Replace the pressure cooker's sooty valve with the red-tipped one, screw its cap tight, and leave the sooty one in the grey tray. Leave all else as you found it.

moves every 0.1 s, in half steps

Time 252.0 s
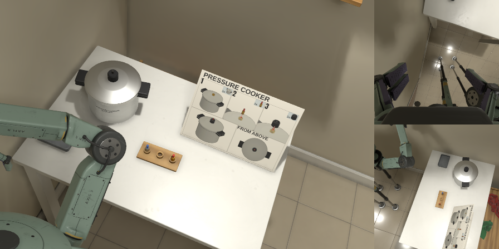C556 R398763373500600500599500490120e478741382

hold
B505500496
B516500486
B531500472
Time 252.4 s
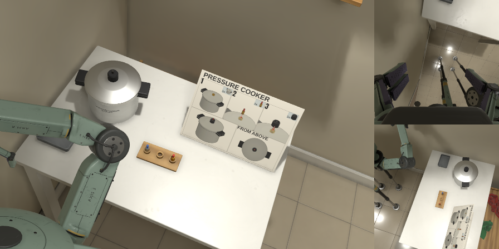C556 R400762375500600500599500488120e481741384

B545499461
B553498455
B556498452
B553499453
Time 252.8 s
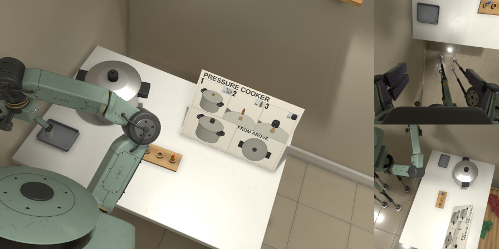C556 R420763403500600500597500475120e501741400

B546499459
B535499469
B521499481
hold
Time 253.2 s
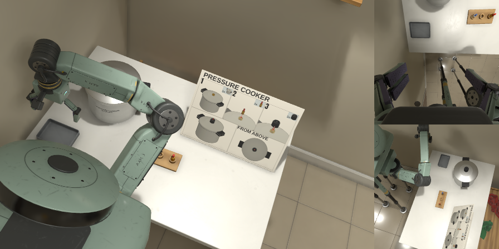C556 R438763421499600499594500465120e518741409

hold
hold
hold
hold
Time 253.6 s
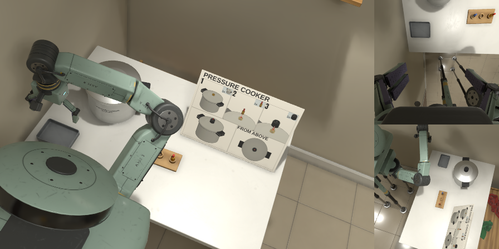C556 R437763420500600500594500465120e517741409

hold
hold
R504504507500512500460
R508508518500530500460
R514512533500556500460
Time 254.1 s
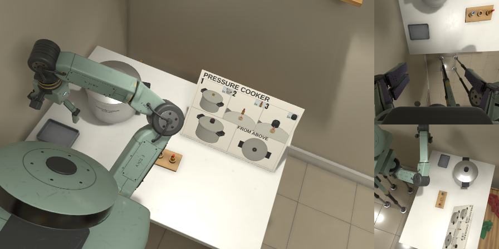C556 R437763421500600500591500459119e519740408

R520516548500578500460
R526520559500596500460e515494482
R527524565500606500463e511516503
R528526567502608499500e508518507
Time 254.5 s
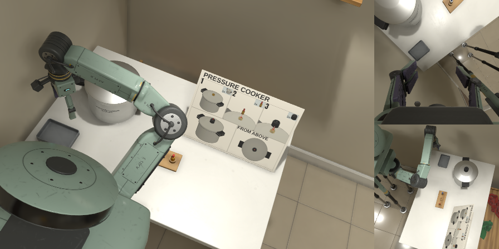C556 R443768434500600499540499408083e521739404

R529526569502610499500e508510502
R528524567503610501500e506512506
R528524567502610499500e502508503
R529524569502610499500e499512510
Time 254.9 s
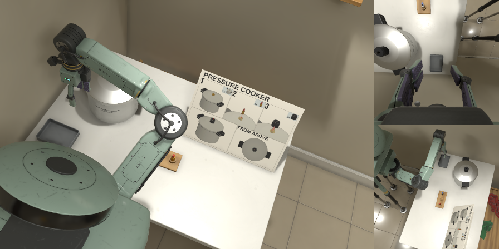C556 R448773447500600499468499405064e522742405

R528524567502610499500e498506508
R527526565502610499500e496514514
R527524565502610499500e493508513
R526524568503608501500e493512516
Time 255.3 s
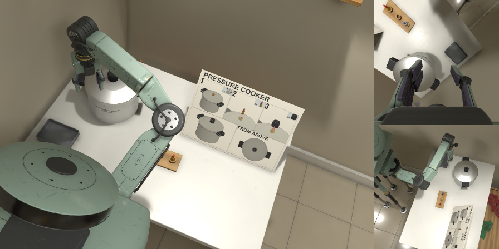C556 R455779464500600499404500472064e521744408

R526524568502610499500e489512517
R528526567502612499500e485504515
R529526569502612499500e487514521
R528524567502608499500e483518523
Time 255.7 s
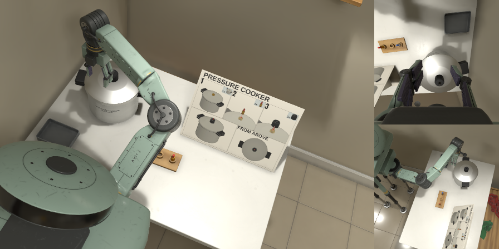C556 R461784479500600499415500553064e518746413

R526526568502610499500e478510522
R525524566503608498500
R527524565502608499500
R525522562502600499500
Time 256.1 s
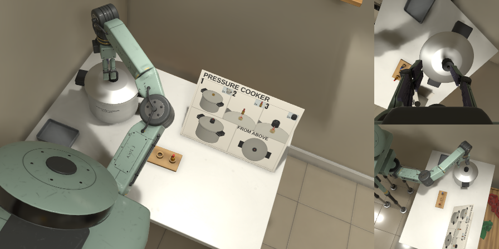C556 R468790494500600499483501599064e512748418

R521520555502588499500
R514514538502564499500
R508508523502540499500
R501502511502518499500
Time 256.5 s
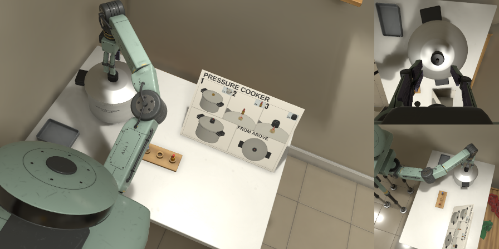C556 R471793502500600499533501594064e506750422

hold
R500500500
hold
R500500500500502500500
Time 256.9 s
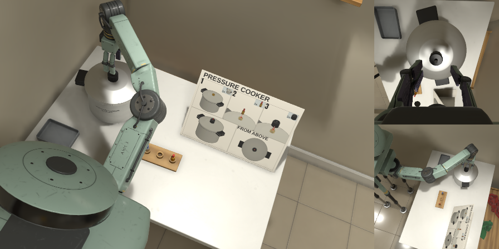C556 R471794503500600500535500594064e506750422

R497502499500512500500
R497506499500524500500
R496512500500542500500
R496518500500554500500
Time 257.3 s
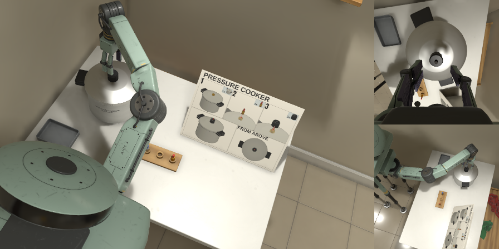C556 R471795503500600500552500585064e506749422

R496530500502542499500
R498540501500522500500
R500550500500510500500
R500554500
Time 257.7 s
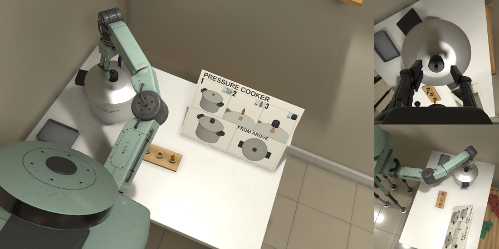C556 R470804503500600500570500572064e508751422

R500544500501500502500
R500530500501500502460
R500516500500498500460
R500506500500498500460
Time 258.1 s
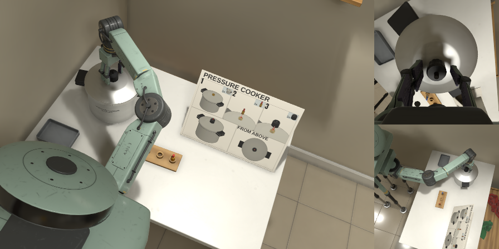C556 R470811503500600500569500572060e510754422

R500500500500498500460
R500498500500500500460
R500500500500500500460
R500500500500500500490
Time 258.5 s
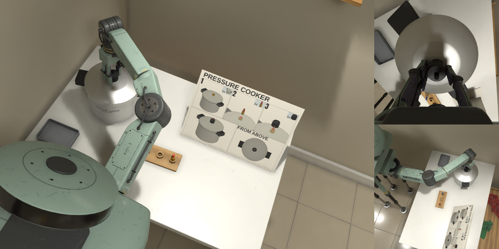C556 R470811503500600500569500572041e510754422

R500500500500500500490
R500500500500500500490
hold
hold
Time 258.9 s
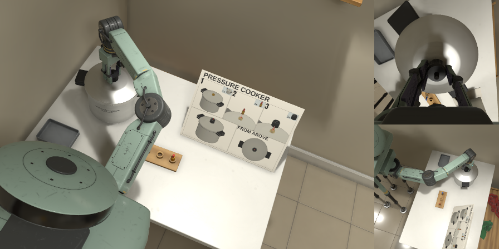C556 R470811503500600500569500572040e510754422

R500500500500450500500
R500500500500402500500
R500500500500386500500
R500500500500380500500
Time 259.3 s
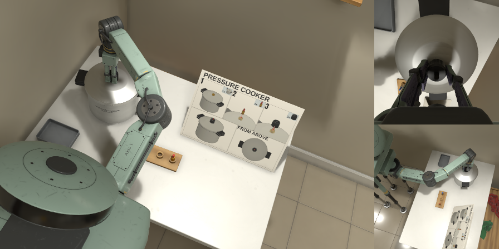C556 R470811503500600500507500600040e511757422

R500500500500380500500
R500500500500384500500
R500500500500384500500
R500500500499382498500
